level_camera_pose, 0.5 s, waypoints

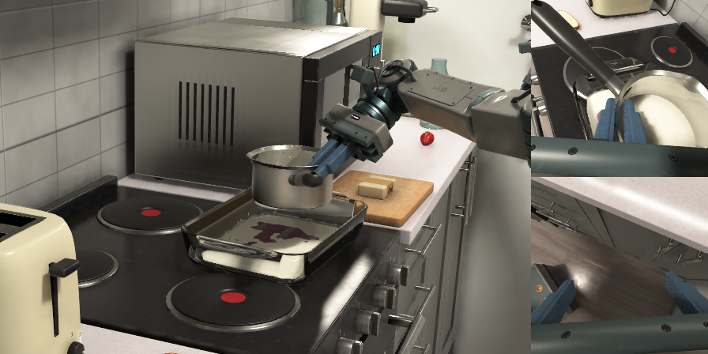R 656 457 2136, -42 90 -9, -15 3 99, 110. L 90 383 1312, -67 59 -45, -61 -10 78, 9. Camera 1451, 1 29 96, 100 -4 0
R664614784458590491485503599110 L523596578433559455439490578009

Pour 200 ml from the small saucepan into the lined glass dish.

R664614784457590491485503599110 L521593576433553448443509582000
